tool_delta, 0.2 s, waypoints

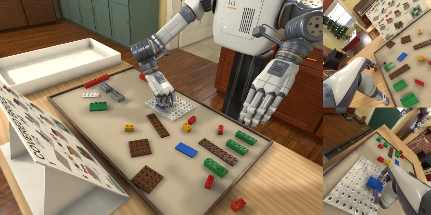R 23 495 694, 0 100 1, 69 1 -73, 16, tips 17 25 107, 17 67 108, 6 45 62, -10 42 56, -22 42 51. L 258 339 465, 0 100 0, 72 0 69, 96, tips 15 12 123, 21 -106 124, 4 -106 125, -13 -107 122, -28 -104 102. Base. Camera 519, 2 59 81, 100 -3 0

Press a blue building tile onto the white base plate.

R500501508502501500484t500506498i500494498m500499501r500499501l500500500 L501500499 B500501500
